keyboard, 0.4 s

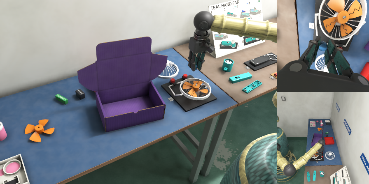R 307 776 1090, 1 100 -1, -94 1 -35, 22. Camera 905, 3 66 75, 100 -4 0

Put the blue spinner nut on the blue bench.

> d3 f26 w69 e47 x5
